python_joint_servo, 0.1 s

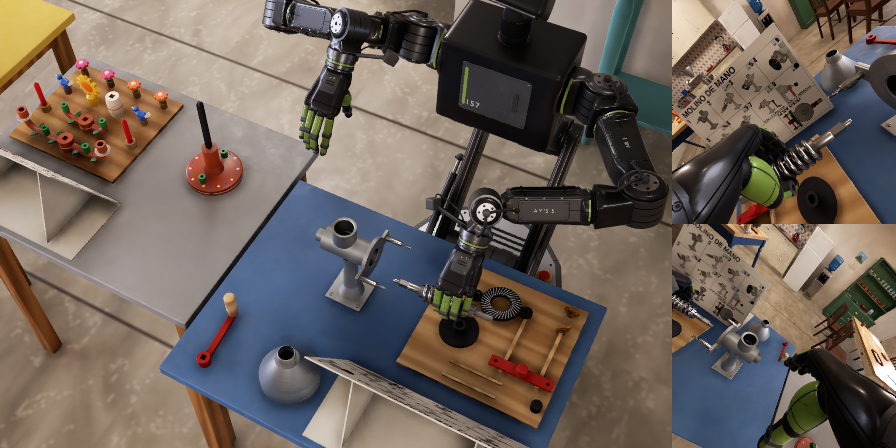R joints 119 59 -77 118 -90 98 -122, 413 -232 1145, 0 0 -100, 100 0 0, 96, tips 15 -12 123, 21 106 124, 4 106 125, -13 107 122, -28 104 102. L joints 101 34 -98 100 64 -72 71, 559 112 953, 0 0 -100, -100 0 0, 33, tips 16 -26 124, 20 -75 125, 4 -75 125, -13 -75 121, -28 -71 109. Torso joints 357. Base. Camera 1481 428 2475, -51 -32 -80, -49 87 -3
right.servo_j([2.082, 1.035, -1.335, 2.056, -1.577, 1.708, -2.129])
right.gripper.move(0.096)
right.move_thumb(0.015, -0.012, 0.123)
right.move_index(0.021, 0.106, 0.124)
right.move_middle(0.004, 0.106, 0.125)
right.move_ring(-0.013, 0.107, 0.122)
right.move_little(-0.028, 0.104, 0.102)
left.servo_j([1.762, 0.601, -1.714, 1.744, 1.109, -1.261, 1.247])
left.gripper.move(0.033)
left.move_thumb(0.016, -0.026, 0.124)
left.move_index(0.020, -0.075, 0.125)
left.move_middle(0.004, -0.075, 0.125)
left.move_ring(-0.013, -0.075, 0.121)
left.move_little(-0.028, -0.071, 0.109)
torso.move(0.357)
base.move(0.000, 0.000, 0.000)

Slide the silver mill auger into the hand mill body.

right.servo_j([2.080, 1.036, -1.336, 2.058, -1.578, 1.707, -2.127])
left.servo_j([1.788, 0.526, -1.684, 1.741, 1.146, -1.327, 1.292])
left.gripper.move(0.019)
left.move_thumb(0.018, -0.054, 0.114)
left.move_index(0.020, -0.058, 0.121)
left.move_middle(0.004, -0.066, 0.123)
left.move_ring(-0.013, -0.072, 0.121)
